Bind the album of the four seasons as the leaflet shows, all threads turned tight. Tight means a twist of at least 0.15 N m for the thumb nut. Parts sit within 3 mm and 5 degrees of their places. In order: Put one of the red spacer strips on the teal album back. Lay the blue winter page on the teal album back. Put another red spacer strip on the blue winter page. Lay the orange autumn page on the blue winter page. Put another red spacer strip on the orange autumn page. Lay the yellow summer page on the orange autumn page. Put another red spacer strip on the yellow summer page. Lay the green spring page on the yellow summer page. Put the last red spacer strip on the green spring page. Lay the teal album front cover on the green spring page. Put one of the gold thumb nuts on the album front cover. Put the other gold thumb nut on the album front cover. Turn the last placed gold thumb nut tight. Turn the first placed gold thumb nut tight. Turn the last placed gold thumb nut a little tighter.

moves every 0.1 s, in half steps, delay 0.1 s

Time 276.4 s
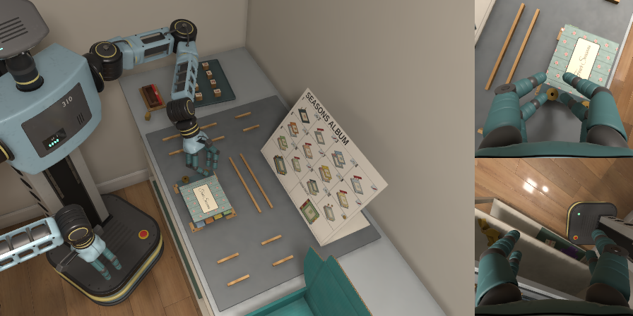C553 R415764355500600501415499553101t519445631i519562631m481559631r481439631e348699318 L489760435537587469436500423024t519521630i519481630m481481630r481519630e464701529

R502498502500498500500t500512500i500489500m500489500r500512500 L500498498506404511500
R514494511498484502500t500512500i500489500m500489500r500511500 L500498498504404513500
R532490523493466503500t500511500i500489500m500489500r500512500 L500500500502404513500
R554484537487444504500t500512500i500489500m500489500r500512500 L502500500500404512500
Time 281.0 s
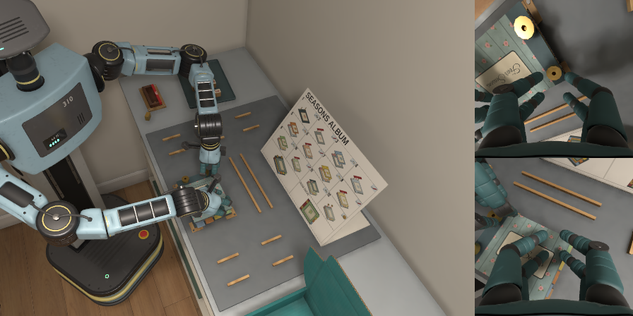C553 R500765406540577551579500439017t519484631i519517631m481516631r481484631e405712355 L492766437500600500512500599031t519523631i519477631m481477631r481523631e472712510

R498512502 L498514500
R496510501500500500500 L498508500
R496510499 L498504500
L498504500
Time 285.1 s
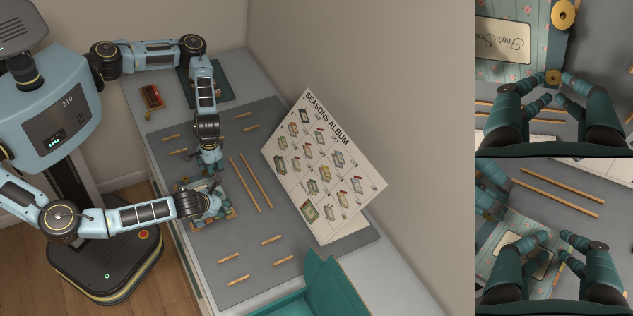C553 R500767406539577551579500439017t519484631i519517631m481516631r481484631e406714357 L491769439500600500451500587019t518517631i519481631m481490629r481510629e472705513

Li500503499r500503501
L498500500r500503501
Rm500503501 Lt500498499m500498500
Rr500492503 Lt500499499i500502499m500499500
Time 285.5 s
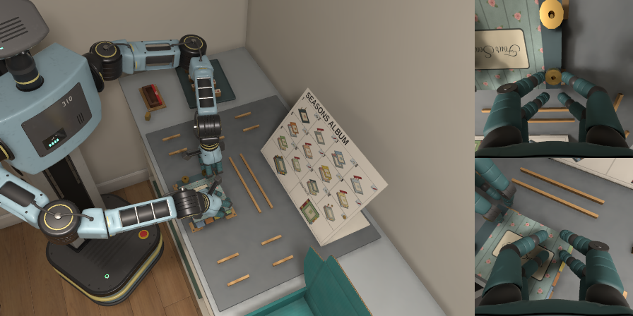C553 R500767406539577551579500439017t519484631i519517631m481516631r481484631e406714357 L491769439500600500460500592020t519517631i519481631m481485631r481515631e472705513

Lt500499500i500501500r500499500
Lt500501500i500499500r500500499
Lt500503500i500497500m500497500r500502500
Lt500506500i500495500m500495500r500505500
Lt500507500i500493500m500492501r500508501
Lt500505500i500497500r500507501
Lm500495500r500505500
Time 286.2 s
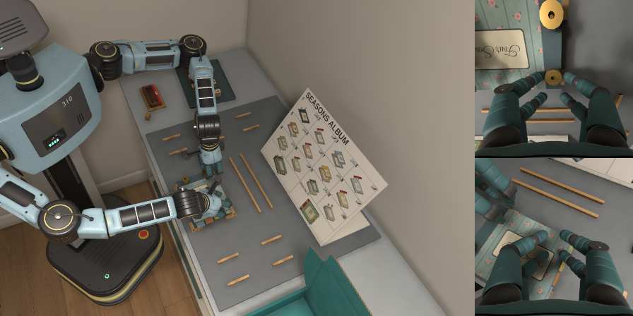C553 R500767406539577551579500439017t519484631i519517631m481516631r481484631e406714357 L491769439500600500460500592030t519523631i519476632m481480631r481519631e472705513

Rr500491503 L498500500500496500500r500503500
L497500504500472500500t500499500r500502500
L495498507500444500500
L490498510500406500500
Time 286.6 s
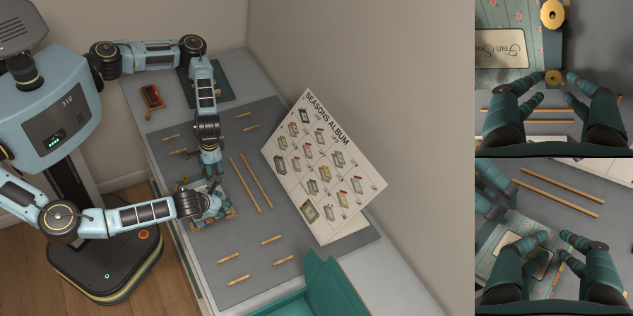C553 R500767406539577551579500439017t519484631i519517631m481516631r481484631e406714357 L491769439500600500456500590034t519525631i519475632m481476631r481524631e472705513

L484498511500378500500
L480500510500360500500
L476500507500356500500
L477500504500354500500
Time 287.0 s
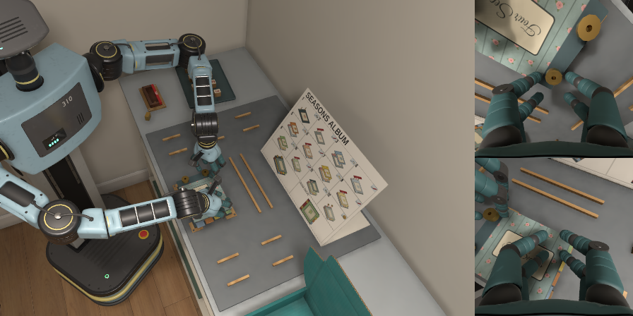C553 R500767406539577551579500439017t519484631i519517631m481516631r481484631e406714357 L488769441500600500410500545033t519524631i519475632m481475631r481524631e471706515

L476500497500354500500e500498500
L477500493500354500500e500502498
L478498487500354500500e504502491
L481500484500354500500
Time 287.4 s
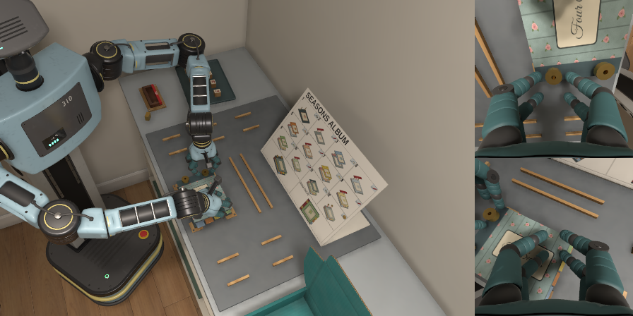C553 R500767406539577551579500439017t519484631i519517631m481516631r481484631e406713357 L485769441501600500409501459033t519524631i519475632m481475631r481524631e471706516

L486500479498352500500
L490500478498352500500
Rr500491502 L494500476500352500500
Rm500502500 L500500478500354502500
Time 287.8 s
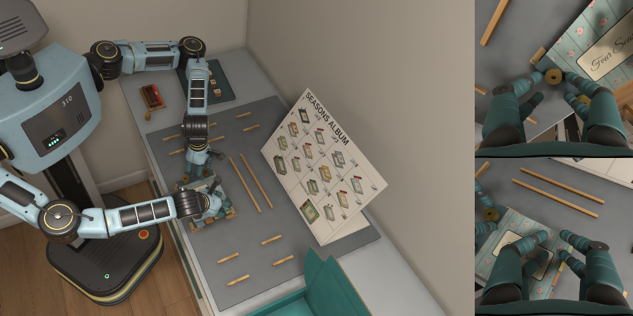C553 R500767406539577551579500439017t519484631i519517631m481516631r481484631e406713357 L482769438501600500474500403033t519524631i519475632m481475631r481524631e472708514

L507500477500354500500
L510500480500354500500
L514498480500354500500e506506479
Rm500502501 L517498485500354500500
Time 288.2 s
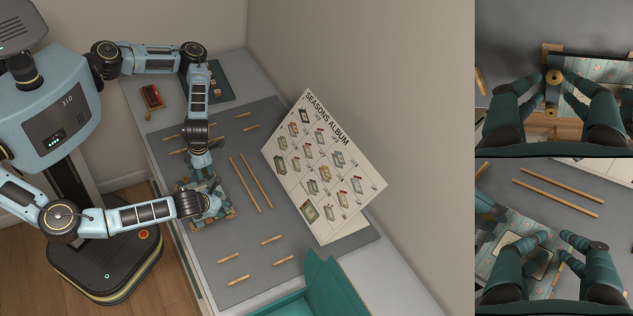C553 R500767406539577551579500439017t519484631i519517631m481516631r481484631e406713357 L483769434500600500558500419033t519524631i519475632m481475631r481524631e473711510

Rr500492503 L520500490500354500500
L521500496500354500500
L520500500500354500500
L519500506500354500500
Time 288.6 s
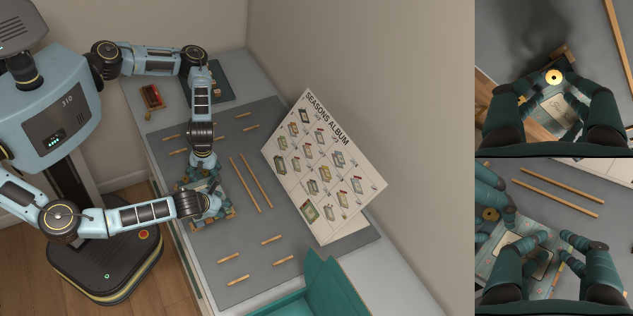C553 R500767406539577551579500439017t519484631i519517631m481516631r481484631e406713357 L486769432500600500600500494033t519524631i519475632m481475631r481524631e473712507

L518498510500354498500
L518500514500354498500
L515500517500358500500e496500511
L509500516500380500500
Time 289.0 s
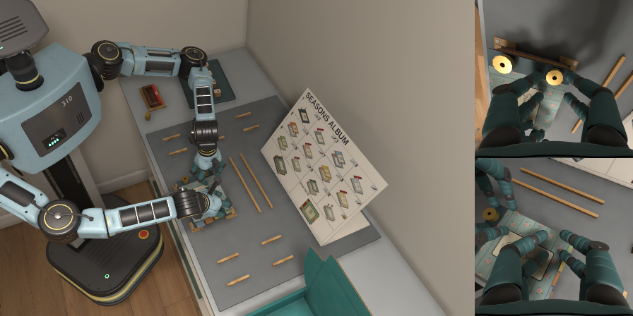C553 R500767406539577551579500439017t519484631i519517631m481516631r481484631e406713357 L490769434500600500568500573033t519524631i519475632m481475631r481524631e472713508

L504500513500410500500
Rr500492503 L501498506500448500500
L500500502500476500500
hold
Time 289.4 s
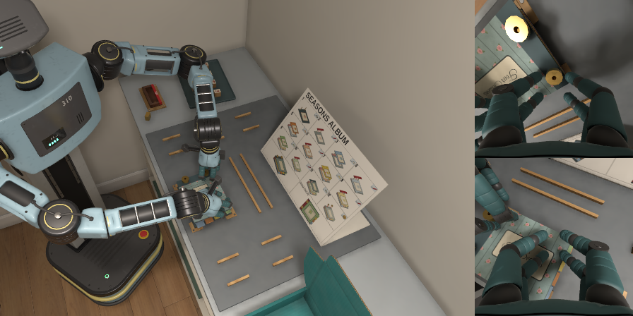C553 R500767406539577551579500439017t519484631i519517631m481516631r481484631e406713357 L491769436500600500514500599033t519524631i519475632m481475631r481524631e472713510

Rm500501501
hold
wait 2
Lt500495500i500506499m500504500r500495500
hold
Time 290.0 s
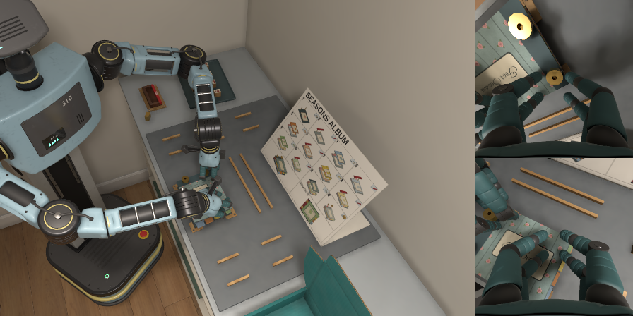C553 R500767406539577551579500439017t519484631i519517631m481516631r481484631e406713357 L491769436500600500511500599033t519524631i519475632m481475631r481524631e472713510

Lt500495500i500506500r500495500
Lt500497500i500504500m500504500r500496500
Rr500493503 Li500501500m500501500r500499500
Lt500495498i500505498m500506498r500494498
Rm500501500 L498498498500514500500t500491496i500512495m500512496r500488495
